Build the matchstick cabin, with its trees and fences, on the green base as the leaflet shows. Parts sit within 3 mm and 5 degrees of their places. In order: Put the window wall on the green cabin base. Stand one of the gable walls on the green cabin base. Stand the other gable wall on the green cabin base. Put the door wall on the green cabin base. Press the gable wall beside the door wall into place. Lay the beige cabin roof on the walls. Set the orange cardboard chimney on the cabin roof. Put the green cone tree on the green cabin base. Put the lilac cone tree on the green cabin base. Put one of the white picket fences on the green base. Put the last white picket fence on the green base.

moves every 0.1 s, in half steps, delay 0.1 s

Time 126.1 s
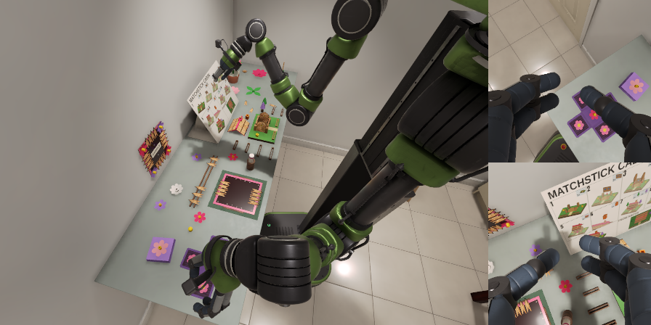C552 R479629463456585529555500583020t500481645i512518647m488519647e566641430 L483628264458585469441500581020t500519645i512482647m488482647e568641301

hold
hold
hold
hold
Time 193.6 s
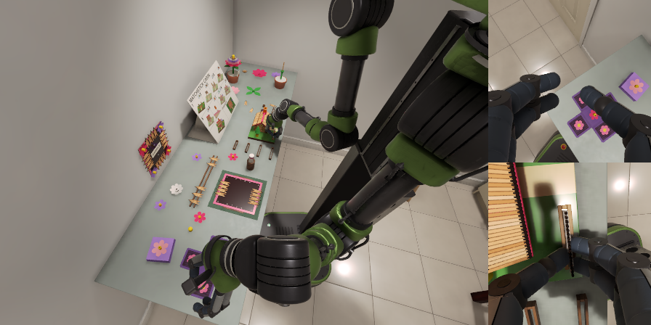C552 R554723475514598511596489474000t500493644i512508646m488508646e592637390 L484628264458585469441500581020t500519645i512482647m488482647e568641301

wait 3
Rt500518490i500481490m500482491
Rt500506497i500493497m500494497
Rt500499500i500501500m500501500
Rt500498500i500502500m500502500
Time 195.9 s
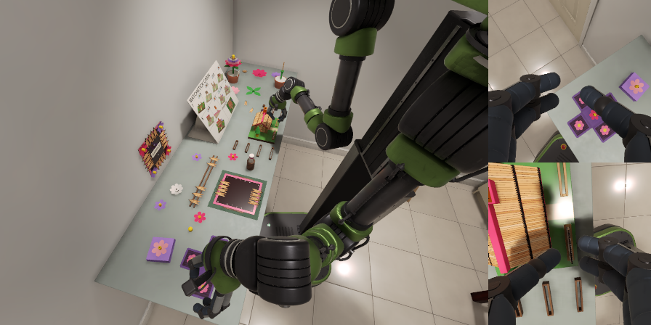C552 R555697489512599509596491475017t500483645i512517646m488517646e586639397 L483628264458585469441500581020t500519645i512482647m488482647e568641301

R516474637493502507500
R518488641493502507500
R516496639495500507500
R516506639495500507500
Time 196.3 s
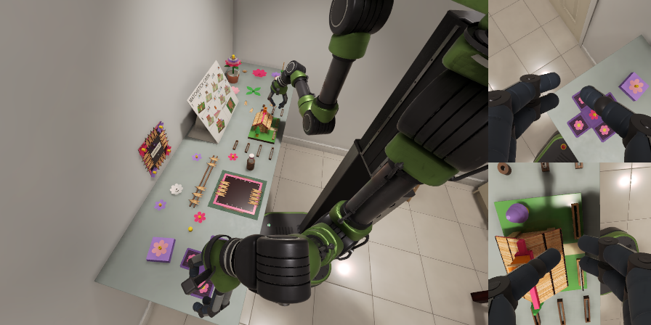C552 R557694513508600505596494474017t500483645i512517646m488517646e580643420 L483628264458585469441500581020t500519645i512482647m488482647e568641301

R516516637495500509500
R515536629495500507500
R514554619495500507500
R511576593496500504500
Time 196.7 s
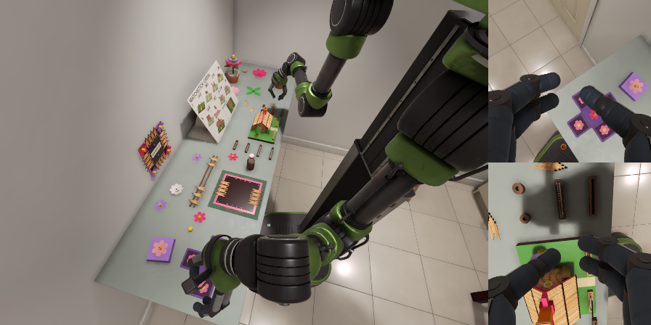C552 R559699535504600501597497474017t500483645i512517646m488517646e579640444 L483628264458585469441500581020t500519645i512482647m488482647e568641301

R509586567498502504500
R508580535
R506562516
R502536502
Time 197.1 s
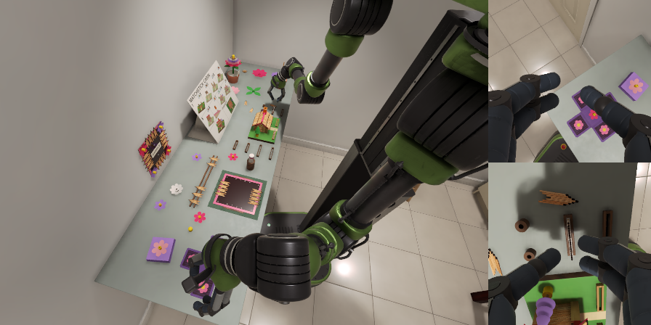C552 R560712545502600499596498474017t500483645i512517646m488517646e579636456 L483628264458585469441500581020t500519645i512482647m488482647e568641301

R502516498
hold
hold
hold
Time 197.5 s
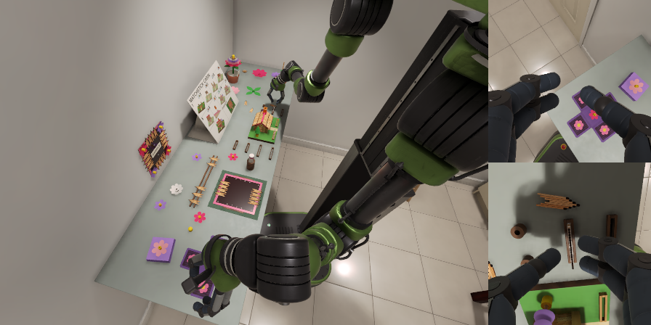C552 R560715544502600500596498474017t500483645i512517646m488517646e579636457 L483628264458585469441500581020t500519645i512482647m488482647e568641301

hold
hold
R502496498
hold
hold
R502498498
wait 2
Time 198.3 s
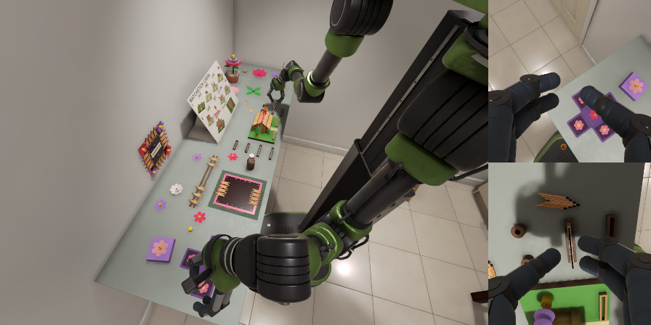C552 R560714544502600500596498474017t500483645i512517646m488517646e579636456 L483628264458585469441500581020t500519645i512482647m488482647e568641301

R502516498
R504534498
R504552498
R504558498
R502548498
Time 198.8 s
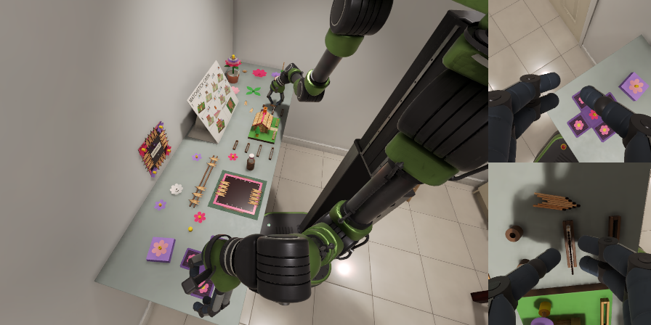C552 R560720544502600500596498474017t500483645i512517646m488517646e579635459 L483628264458585469441500581020t500519645i512482647m488482647e568641301

R502534498
R502516500
R502508500
R502502498500500502500
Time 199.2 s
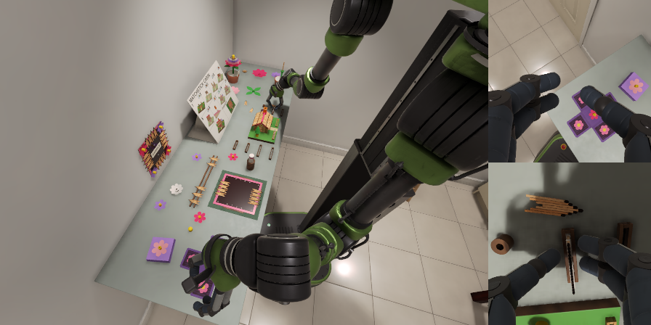C552 R560726544502600500596498474017t500483645i512517646m488517646e579634462 L483628264458585469441500581020t500519645i512482647m488482647e568641301

hold
hold
Rt500503500i500497500m500496500
Rt500504500i500496500
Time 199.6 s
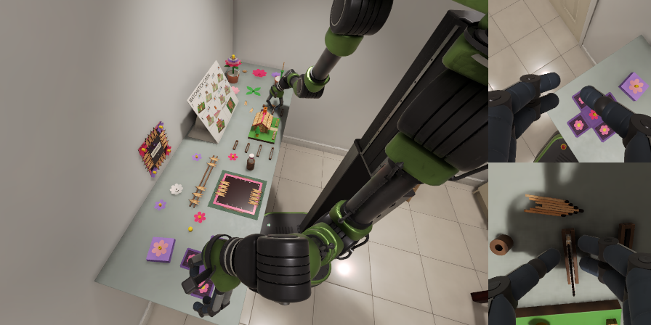C552 R560727544501600500596499474016t500483645i512516646m488516646e579634462 L483628264458585469441500581020t500519645i512482647m488482647e568641301

Rt500504500i500496500m500495500
Rt500504500i500496500m500495500
Rt500504500i500496500m500495500
Rt500504500i500496500m500495500
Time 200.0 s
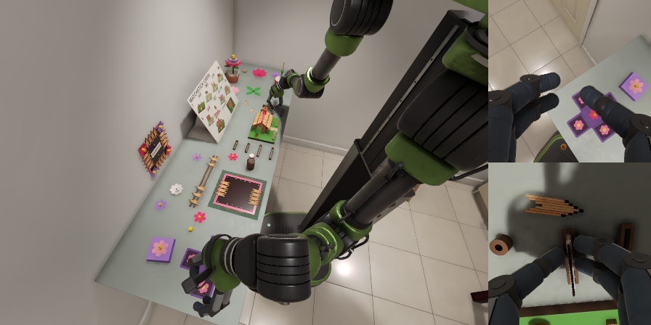C552 R560727544501600500596499474006t500488645i512511646m488510647e579634462 L483628264458585469441500581020t500519645i512482647m488482647e568641301

Rt500504500i500495500m500495500
Rt500499500i500495500m500499500
Rt500501500i500499500m500499500
Rt500512494i500493496m500491495
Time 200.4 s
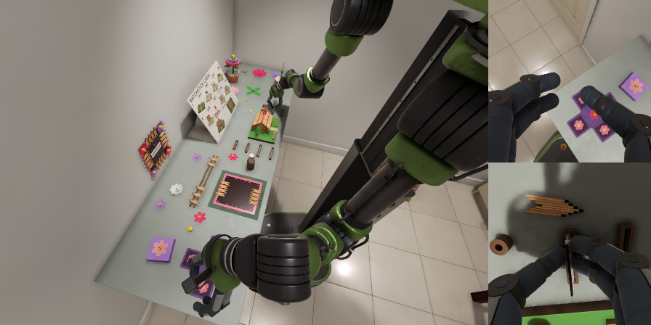C552 R560727544501600500596499474003t500489646i512508647m488508647e579634462 L483628264458585469441500581020t500519645i512482647m488482647e568641301

Rt500523487i500485492m500483491
Rt500528482i500479488m500477487
Rt500526484
R502494500m500477488
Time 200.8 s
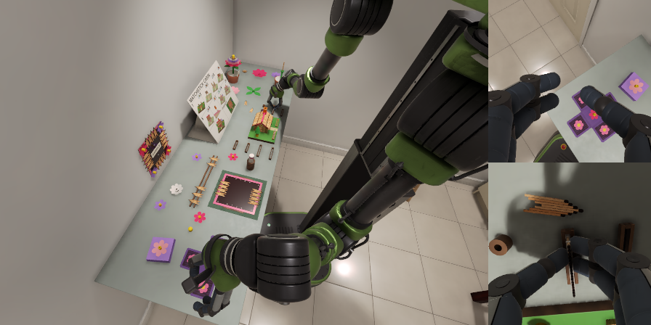C552 R560727544501600500596499474000t500492644i512507646m488507646e579634462 L483628264458585469441500581020t500519645i512482647m488482647e568641301

R502488500i500479489
R502478500
R500470498
R496458500
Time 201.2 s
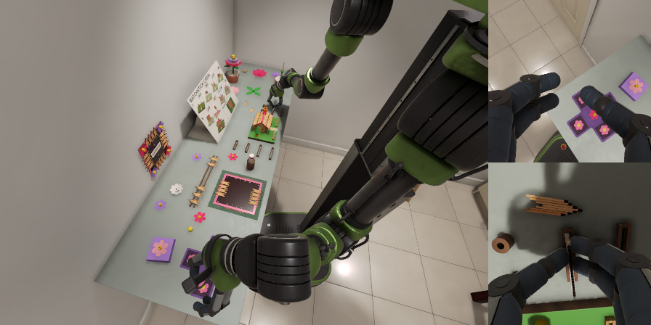C552 R560724544501600500596499474000t500492644i512507646m488507646e579634460 L483628264458585469441500581020t500519645i512482647m488482647e568641301

R492452501
R480456504
R471470507
R469480509
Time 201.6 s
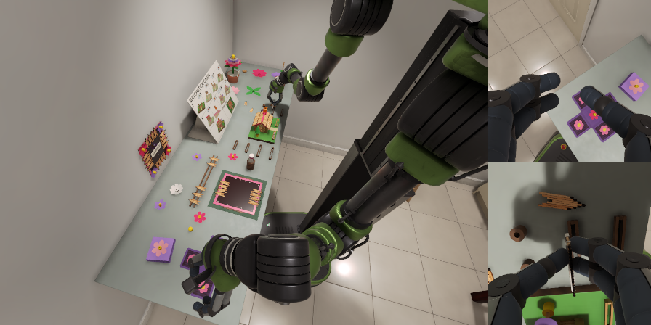C552 R557717545501600500596499474000t500492644i512507646m488507646e578635458 L483628264458585469441500581020t500519645i512482647m488482647e568641301

R473486509
R484490504
hold
hold
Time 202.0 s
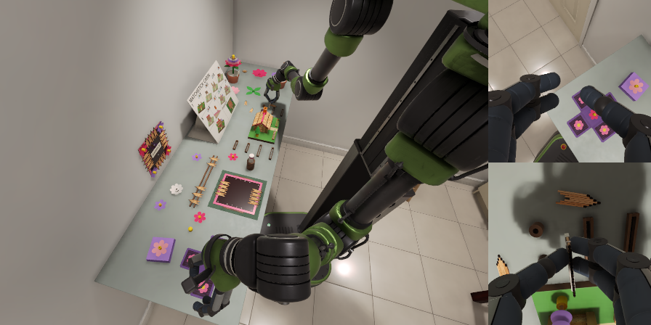C552 R554716546501600500596498474000t500492644i512507646m488507646e577635459 L483628264458585469441500581020t500519645i512482647m488482647e568641301

R502498498
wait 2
R505488485
R509478469500498498500
R517462446
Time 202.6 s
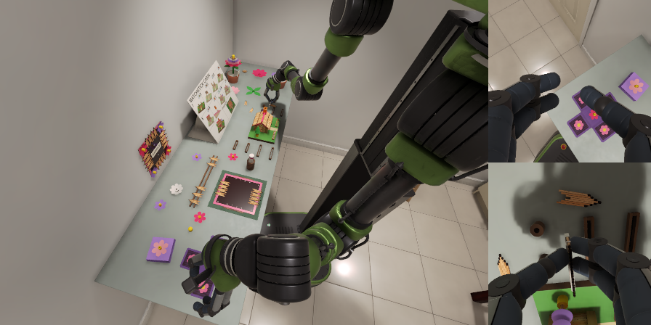C552 R554715545501600500596499474000t500492644i512507646m488507646e577636457 L483628264458585469441500581020t500519645i512482647m488482647e568641301

R521450432
R524440417498500496500t500524486i500479488m500477487
R525436409
R527434405498498496500
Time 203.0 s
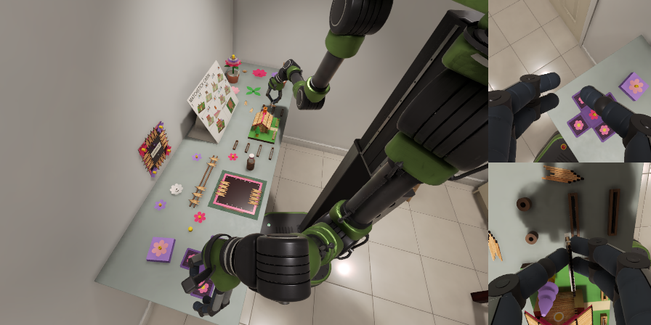C552 R557706534503600499597497474000t500492644i512507646m488507646e579641442 L483628264458585469441500581020t500519645i512482647m488482647e568641301

R527434405498498496500
R525438411498498496500
R524444419
R520456436
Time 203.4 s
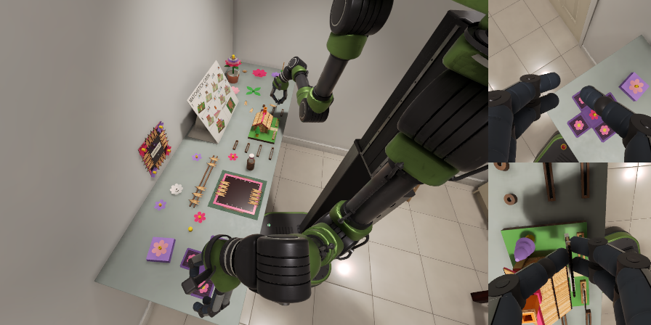C552 R561696518505600499597495475000t500492644i512507646m488507646e580643427 L483628264458585469441500581020t500519645i512482647m488482647e568641301

R516466454498500498500
R510480475
hold
hold
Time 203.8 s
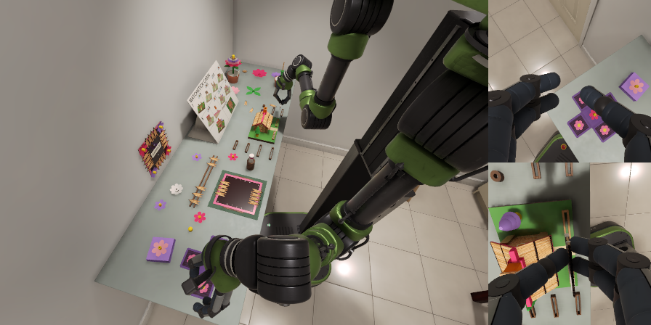C552 R563690510506600498597494475000t500492644i512507646m488507646e580643421 L483628264458585469441500581020t500519645i512482647m488482647e568641301

R502500500
hold
hold
R502518498500500498500
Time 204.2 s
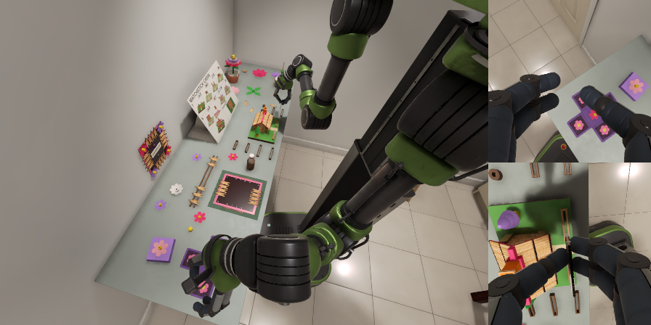C552 R563690510506600498597494475000t500492644i512507646m488507646e580643422 L483628264458585469441500581020t500519645i512482647m488482647e568641301

R500536498
R500562498
R500576500
R502586500
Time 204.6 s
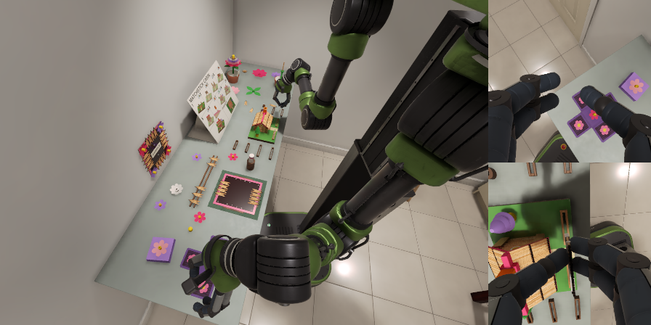C552 R563699510507600497597492475000t500492644i512507646m488507646e580643421 L483628264458585469441500581020t500519645i512482647m488482647e568641301

R502588500500500500500
R502590500
R502586500
R502566500
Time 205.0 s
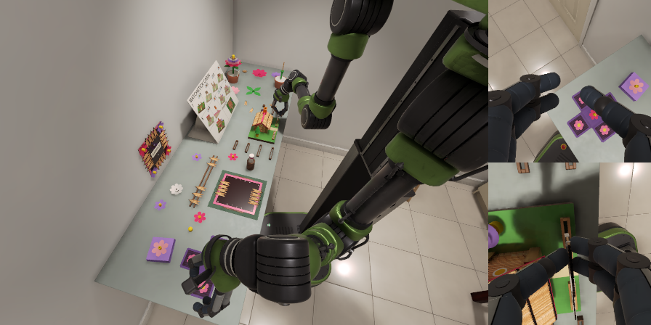C552 R563714510507600497597492475000t500492644i512507646m488507646e580643423 L483628264458585469441500581020t500519645i512482647m488482647e568641301

R502540500
R502518500
hold
hold
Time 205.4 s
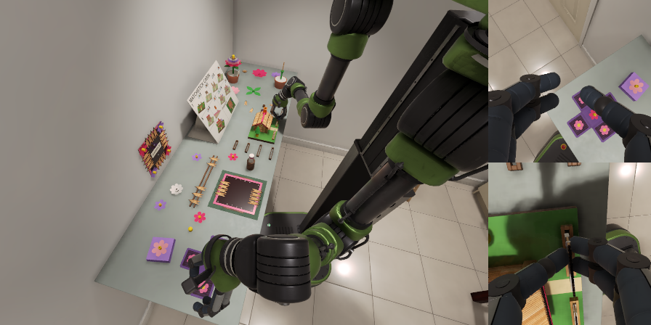C552 R563719510507600497597492475000t500492644i512507646m488507646e580643423 L483628264458585469441500581020t500519645i512482647m488482647e568641301

hold
hold
R502502502500500496500
R502504502499500494500
R502508502
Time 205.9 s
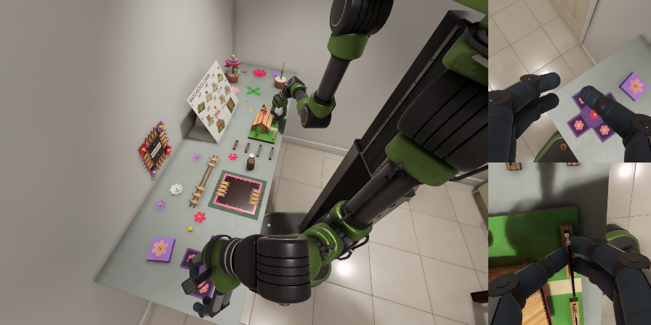C552 R563720510509600497596491475000t500492644i512507646m488507646e580643424 L483628264458585469441500581020t500519645i512482647m488482647e568641301

R502508500
R502508500
R502508500
R502508500
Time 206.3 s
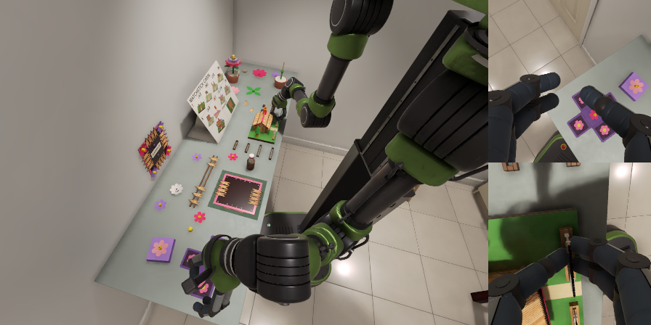C552 R563721510510599497596490475000t500492644i512507646m488507646e580643424 L483628264458585469441500581020t500519645i512482647m488482647e568641301

R502508500
R504508500t500523487i500478488m500476487
R504510500
R502508502498500500500
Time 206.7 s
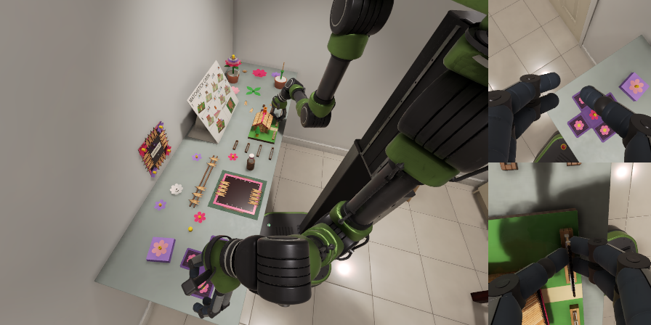C552 R563723510510599497596490475000t500492644i512507645m488507646e580643425 L483628264458585469441500581020t500519645i512482647m488482647e568641301

hold
hold
hold
hold
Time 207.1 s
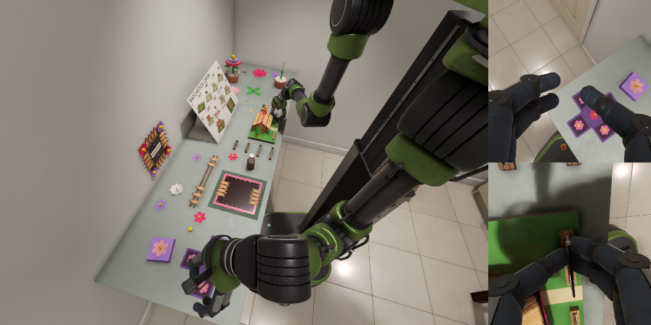C552 R563723510510599497596489476000t500492644i512507645m488507646e580643425 L483628264458585469441500581020t500519645i512482647m488482647e568641301

R502500500t500518491i500483491m500482490
Rt500506497i500494497m500493497
Rt500499500i500501500m500501500
Rt500498500i500502500m500502500
Rt500497500i500503500m500503500
Rt500496500i500504500m500504500
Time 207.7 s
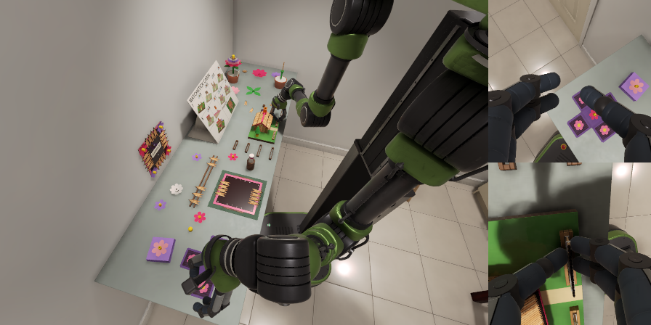C552 R563723510510599497596489476003t500490644i512510646m488509646e580643425 L483628264458585469441500581020t500519645i512482647m488482647e568641301

hold
Ri500503500m500504500
R502496500t500498501i500502500m500503500
R502482500t500498501i500502500
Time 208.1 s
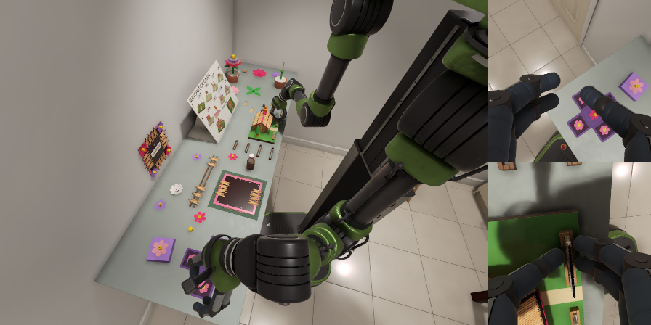C552 R563723510510599497596489476010t500486644i512513646m488513646e580643425 L483628264458585469441500581020t500519645i512482647m488482647e568641301

R502462500t500498501i500502501
R500436502506498499500m500501500
R496414504512496499500t500495500i500505500m500505500
R493398509522494498500t500487500i500513500m500513500
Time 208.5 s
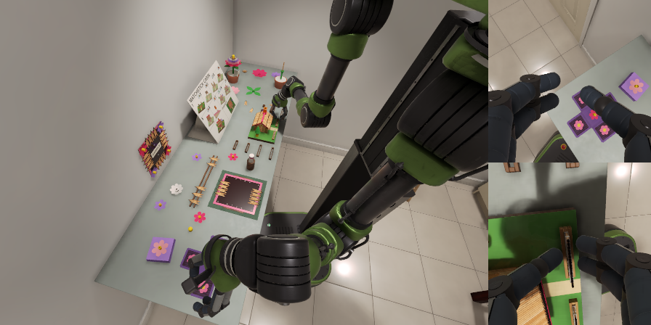C552 R563716511510599498597490476014t500484645i512515647m488515646e580643422 L483628264458585469441500581020t500519645i512482647m488482647e568641301

R487388513530492499500t500479500i500520500m500520500
R485384516536490498500t500481500i500518500m500518500
R484384518540490500500i500512500m500512500
R484384520540490500500t500495500
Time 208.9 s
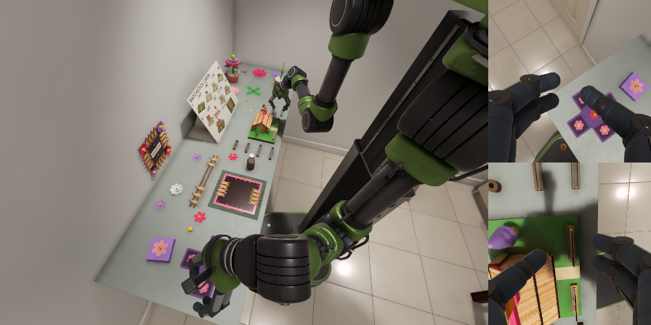C552 R561697513511598516598493479054t500464645i512534647m488534647e581643414 L483628264458585469441500581020t500519645i512482647m488482647e568641301

R484386520540490502500
R486392518538490500500
R488404517534490501500
R491424513526494501500
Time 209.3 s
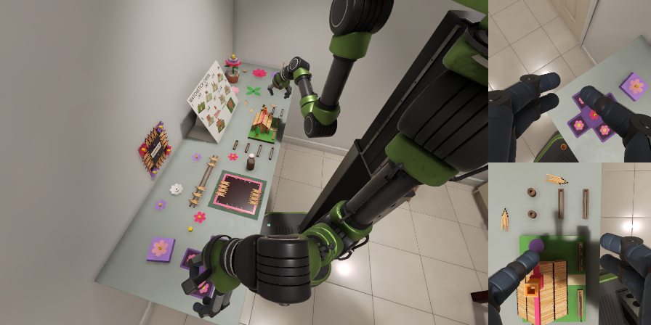C552 R558678517509592539599497484060t500461645i512538647m488538647e582642408 L483628264458585469441500581020t500519645i512482647m488482647e568641301

R495444511520496502500
R499468506
hold
hold
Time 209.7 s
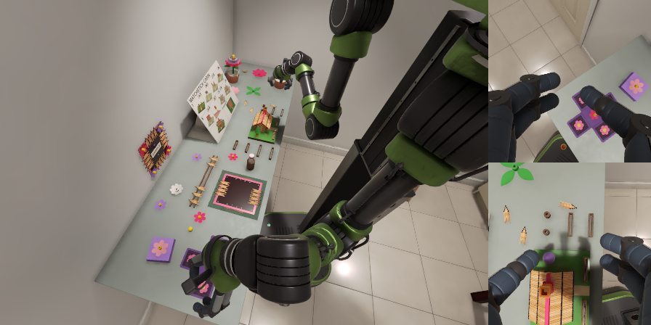C552 R556669519507587549599500486060t500461645i512538647m488538647e582642407 L483628264458585469441500581020t500519645i512482647m488482647e568641301

hold
R502500500
hold
hold
R502500500
R502500500500498500500
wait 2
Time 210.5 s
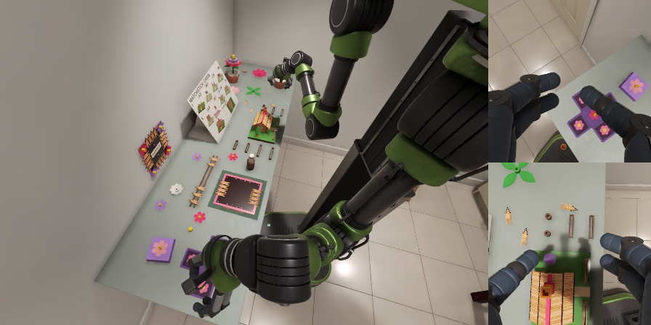C552 R556669519507587549599500487060t500461645i512538647m488538647e582642407 L483628264458585469441500581020t500519645i512482647m488482647e568641301

R502500502
hold
hold
hold
